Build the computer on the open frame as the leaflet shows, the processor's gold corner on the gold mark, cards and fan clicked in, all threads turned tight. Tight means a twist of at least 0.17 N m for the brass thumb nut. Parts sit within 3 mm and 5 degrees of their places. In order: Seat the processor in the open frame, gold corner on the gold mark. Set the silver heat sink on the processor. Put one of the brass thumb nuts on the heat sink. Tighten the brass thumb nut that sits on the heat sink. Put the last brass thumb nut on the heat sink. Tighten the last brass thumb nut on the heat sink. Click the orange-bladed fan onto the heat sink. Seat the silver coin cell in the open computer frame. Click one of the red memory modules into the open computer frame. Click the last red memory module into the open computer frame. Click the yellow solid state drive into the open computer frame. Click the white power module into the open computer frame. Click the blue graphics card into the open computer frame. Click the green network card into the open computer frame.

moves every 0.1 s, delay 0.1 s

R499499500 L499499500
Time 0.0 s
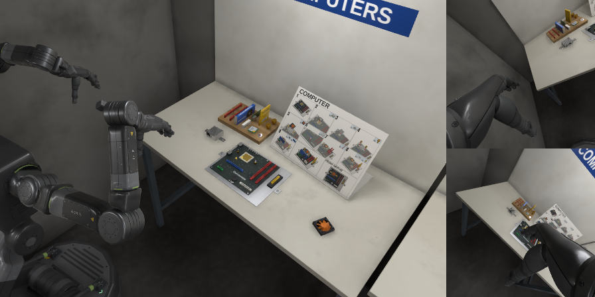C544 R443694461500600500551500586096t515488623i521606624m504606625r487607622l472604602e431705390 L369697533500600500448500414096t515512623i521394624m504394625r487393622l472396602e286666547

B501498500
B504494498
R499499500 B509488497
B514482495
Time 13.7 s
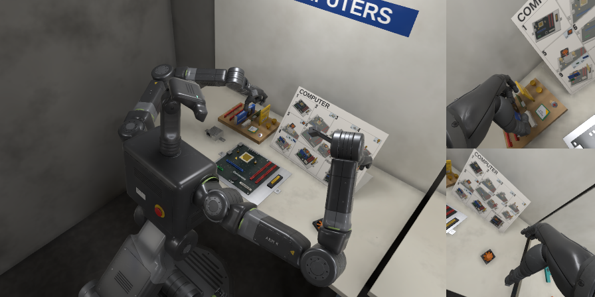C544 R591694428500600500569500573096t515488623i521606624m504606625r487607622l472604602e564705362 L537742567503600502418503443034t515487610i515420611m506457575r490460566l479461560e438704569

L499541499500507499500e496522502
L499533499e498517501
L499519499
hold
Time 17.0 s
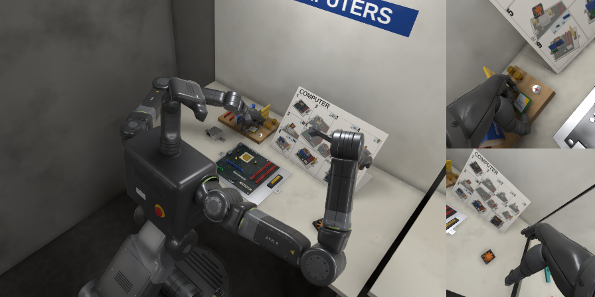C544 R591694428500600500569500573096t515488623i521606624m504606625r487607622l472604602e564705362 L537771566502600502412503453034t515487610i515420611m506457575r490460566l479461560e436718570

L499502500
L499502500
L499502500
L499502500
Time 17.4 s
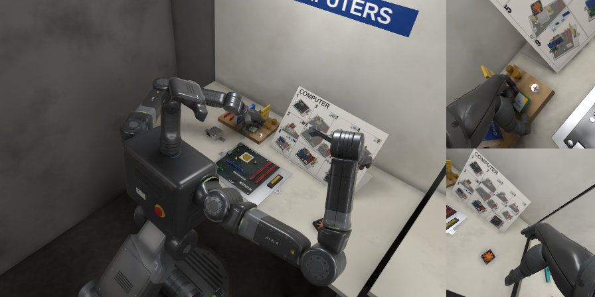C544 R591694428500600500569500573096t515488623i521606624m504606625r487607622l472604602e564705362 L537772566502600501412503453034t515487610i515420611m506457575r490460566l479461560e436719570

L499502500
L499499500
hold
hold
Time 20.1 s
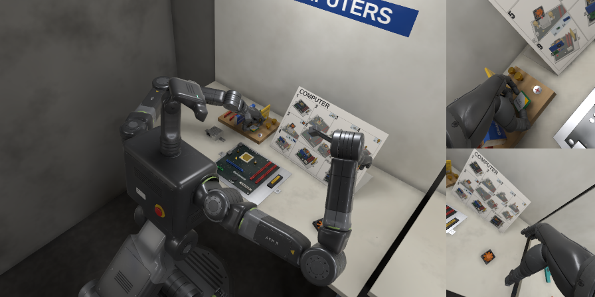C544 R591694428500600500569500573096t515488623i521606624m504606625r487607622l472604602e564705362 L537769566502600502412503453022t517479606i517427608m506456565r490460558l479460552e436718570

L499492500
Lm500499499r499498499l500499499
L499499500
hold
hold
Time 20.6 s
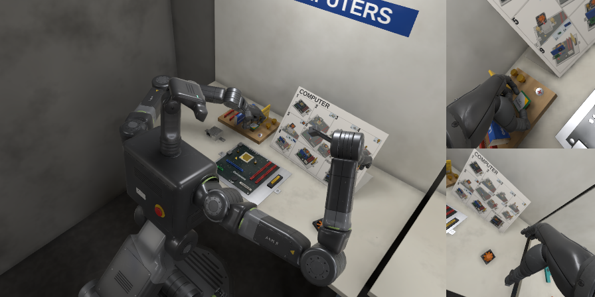C544 R591694428500600500569500573096t515488623i521606624m504606625r487607622l472604602e564705362 L537766566502600502412503453023t517479606i517427608m506455563r490458556l478458551e436717570

hold
L497497491500508499500
L495496482500515499500
L493497476501521500500
L493498475501523500500
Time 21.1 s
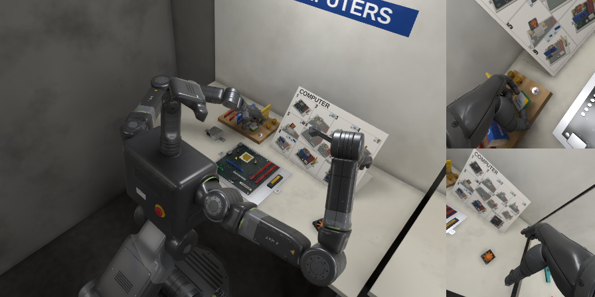C544 R591694428500600500569500573096t515488623i521606624m504606625r487607622l472604602e564705362 L536766563503600501408503462023t517479606i517427608m506455563r490458556l478458551e434717571

L494499476500524500500e494498501
L494499477500524500500
L494499478500525500500
L494499479500525500500
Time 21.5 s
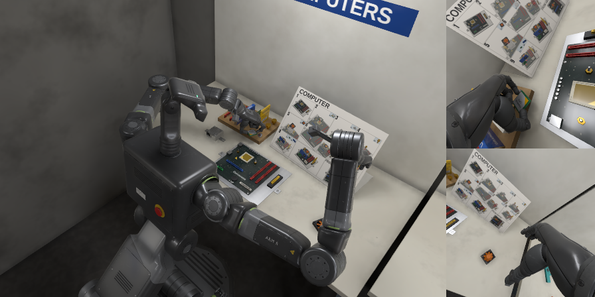C544 R591694428500600500569500573096t515488623i521606624m504606625r487607622l472604602e564705362 L534766553503600502400503495023t517479606i517427608m506455563r490458556l478458551e432716571

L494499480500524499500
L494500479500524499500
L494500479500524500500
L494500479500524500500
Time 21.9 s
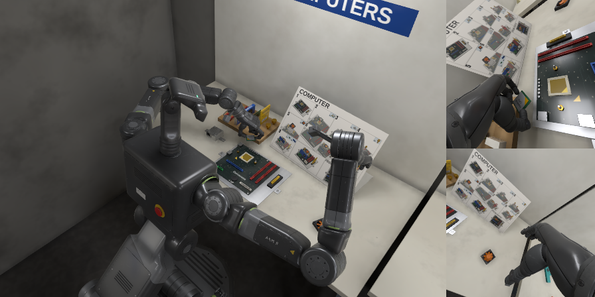C544 R591694428500600500569500573096t515488623i521606624m504606625r487607622l472604602e564705362 L532766544504600501404504529023t517479606i517427608m506455563r490458556l478458551e432718571

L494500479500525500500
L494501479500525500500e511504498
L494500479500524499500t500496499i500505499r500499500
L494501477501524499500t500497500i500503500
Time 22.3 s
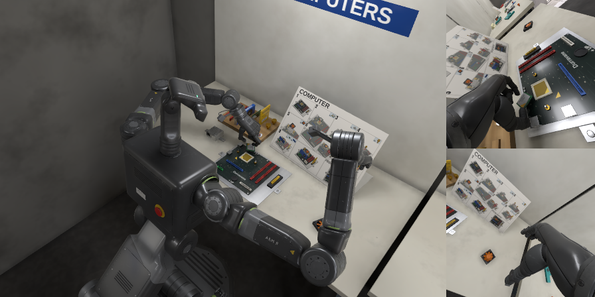C544 R591694428500600500569500573096t515488623i521606624m504606625r487607622l472604602e564705362 L530766535504600499420504560017t517476605i518432606m506455563r490458556l478458551e435721570

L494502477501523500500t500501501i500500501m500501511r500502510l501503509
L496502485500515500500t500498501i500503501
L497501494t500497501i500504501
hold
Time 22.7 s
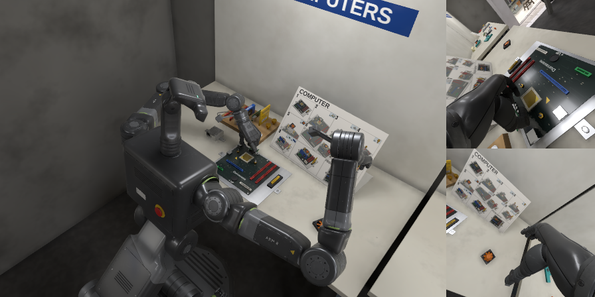C544 R591694428500600500569500573096t515488623i521606624m504606625r487607622l472604602e564705362 L529767527504600499442503581014t517474606i517434607m506457572r490460564l479461558e440723569

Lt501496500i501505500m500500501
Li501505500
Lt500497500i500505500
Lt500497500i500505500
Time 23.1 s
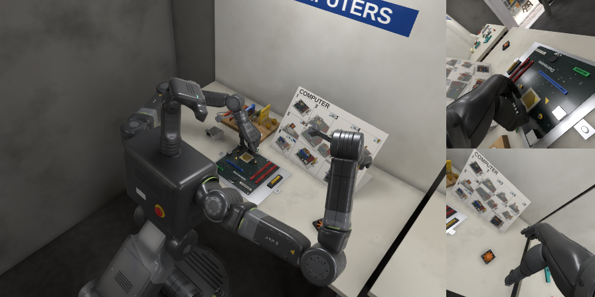C544 R591694428500600500569500573096t515488623i521606624m504606625r487607622l472604602e564705362 L528767527504600499442504581006t518469607i518440608m506457574r490460566l479461560e440724569

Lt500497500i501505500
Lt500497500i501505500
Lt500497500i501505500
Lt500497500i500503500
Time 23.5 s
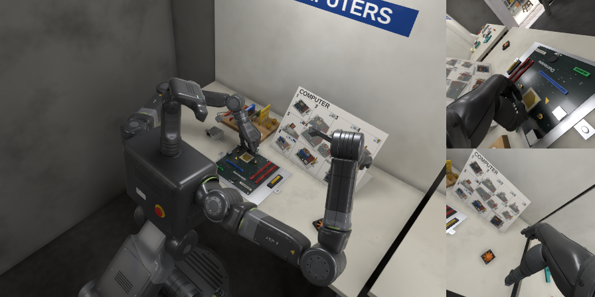C544 R591694428500600500569500573096t515488623i521606624m504606625r487607622l472604602e564705362 L528767527504600499442504581000t518465607i519446608m506457574r490460566l479461560e440724569

L501494502t500504500i499490500
L505485506t500511501i498483500
L512481514501498501500t499516500i497480499
L519485523501497503500t498517502i497482501
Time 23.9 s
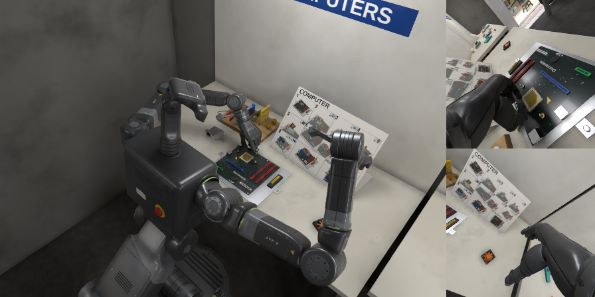C544 R591694428500600500569500573096t515488623i521606624m504606625r487607622l472604602e564705362 L529765528504600499442504581006t518469607i518439608m506457574r490460566l479461560e441723569

L522492526501496503500t498512501
L519498523500497502500
L512500515500498501500
hold
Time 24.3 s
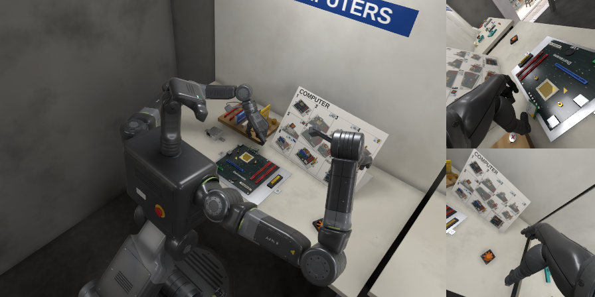C544 R591694428500600500569500573096t515488623i521606624m504606625r487607622l472604602e564705362 L538761537501600500438501578031t516485608i516421609m506457574r490460566l479461560e448720567

L500499501501500500500
hold
hold
hold
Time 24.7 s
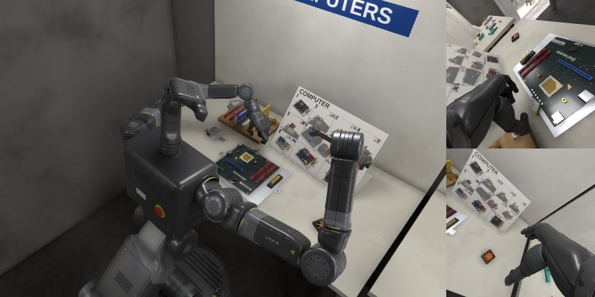C544 R591694428500600500569500573096t515488623i521606624m504606625r487607622l472604602e564705362 L539762539500600500438500578032t516486608i516421609m506457574r490460566l479461560e450720566

hold
L498498500
hold
hold
L498501502498495504500t500498499i500501499e502496500
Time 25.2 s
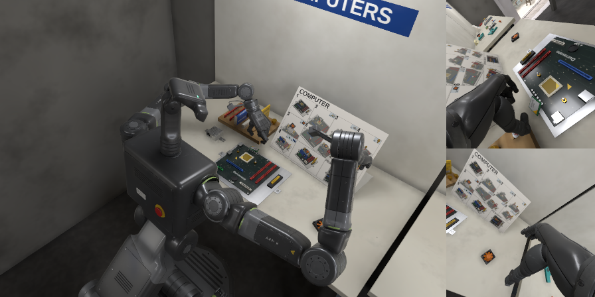C544 R591694428500600500569500573096t515488623i521606624m504606625r487607622l472604602e564705362 L539761539500600500438500578032t516486608i516421609m506457574r490460566l479461560e450720566

L498504503496489508500t500497500i500503500m500500499r500500499l500499499
L499506503494486511500t500499499i500501499m500499500r501500500l500499500
L500506502493486511500t500498500i500502500m500500499r500500499
L500507502493485511500t500496499i500504499m500500497r500500497l500500498
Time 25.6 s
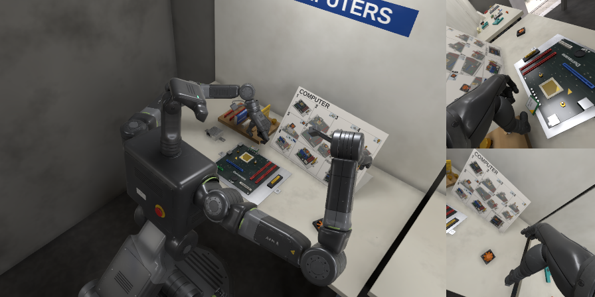C544 R591694428500600500569500573096t515488623i521606624m504606625r487607622l472604602e564705362 L538763540489599493427497568029t516484608i516423608m506456574r490460566l479461559e451719566

L499507503493485511500l501500497
L499506503492485510500t501502499i500498499m500500502r500500502l500500501
L499507502491485510500r500500502l500500502
L500508501491486509500t500503500r500500502
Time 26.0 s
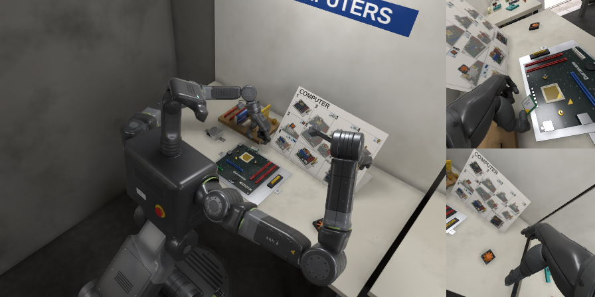C544 R591694428500600500569500573096t515488623i521606624m504606625r487607622l472604602e564705362 L538766540477595478415492552027t516482607i516424608m506457573r490460565l479461559e453721565

L499508501492489507500r500500501e502503499
L499504501496493504500
L499501501499497501500
L499499500
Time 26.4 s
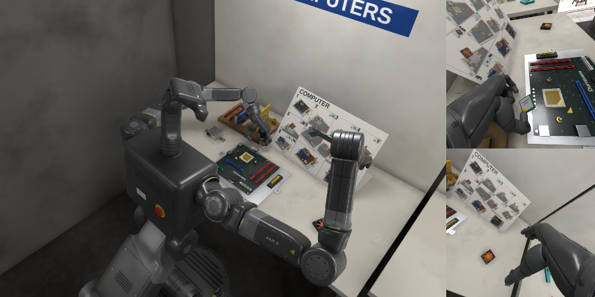C544 R591694428500600500569500573096t515488623i521606624m504606625r487607622l472604602e564705362 L538769540473590466409488541030t516484607i516422607m506456574r490460566l478461559e453722565

hold
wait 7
L498501499
L497503498500501500500
L497505498
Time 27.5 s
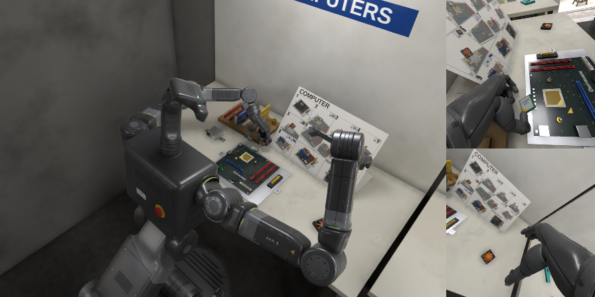C544 R591694428500600500569500573096t515488623i521606624m504606625r487607622l472604602e564705362 L538769540473590466409488541030t516484607i516422607m506456574r490460566l479461559e453722565

L498504498
L498504498
L497504498
L497504499
